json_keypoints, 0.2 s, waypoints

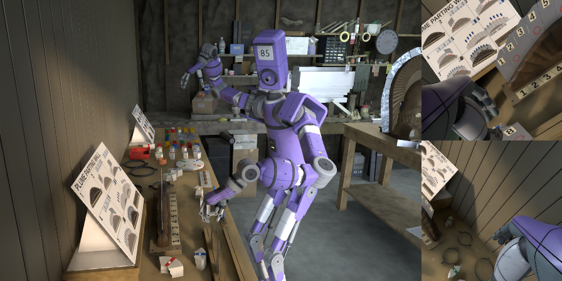R 334 -371 541, 1 1 -100, 100 0 1, 96, tips 15 -12 123, 21 106 124, 4 106 125, -13 107 122. L 555 346 155, 8 -2 -100, -96 28 -8, 20, tips 15 -29 124, 23 -65 126, 6 -65 125, -10 -40 66. Base. Camera 986 1230 737, -41 -87 -28, -90 43 1
{"right": {"points": [333.3, -371.5, 660.6, 275.9, -370.9, 540.3, 391.9, -370.9, 541.0], "thumb": [15.0, -12.1, 123.1], "index": [21.1, 105.7, 124.2], "middle": [3.9, 106.3, 125.3], "ring": [-12.5, 106.7, 121.6]}, "left": {"points": [545.6, 348.5, 274.3, 535.8, 351.5, 153.0, 574.4, 340.2, 156.4], "thumb": [15.0, -29.3, 124.2], "index": [23.5, -64.5, 125.8], "middle": [6.1, -64.6, 125.3], "ring": [-9.9, -40.1, 66.0]}, "base": [0.0, 0.0, 0.000]}

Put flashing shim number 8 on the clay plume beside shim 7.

{"right": {"points": [333.3, -371.4, 660.6, 276.0, -370.8, 540.3, 392.0, -370.8, 540.9], "thumb": [14.9, -12.0, 123.1]}, "left": {"points": [543.8, 343.9, 265.3, 537.5, 346.0, 144.3, 569.1, 336.4, 147.1], "thumb": [15.0, -34.3, 124.2], "index": [23.5, -58.6, 125.8], "middle": [6.1, -59.6, 125.3], "ring": [-9.9, -40.2, 65.6]}, "base": [-0.1, 0.0, 0.000]}
